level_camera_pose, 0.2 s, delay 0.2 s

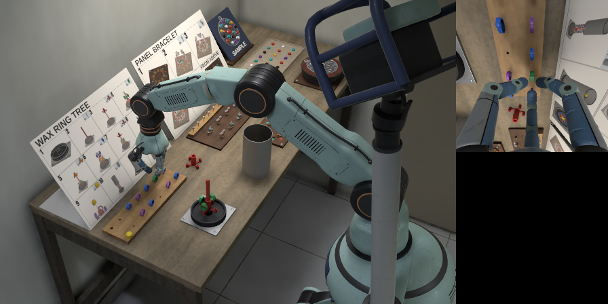R -210 1119 1222, 0 100 0, -51 0 86, 17, tips 0 -16 146, 14 8 146, -15 8 147. Base. Camera 1186, 1 65 76, 100 -1 0
R448780556500600500449500586017t500500500i500500500m500500500 B500500500

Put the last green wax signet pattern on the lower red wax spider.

R448781555501600504448497585017m500500499
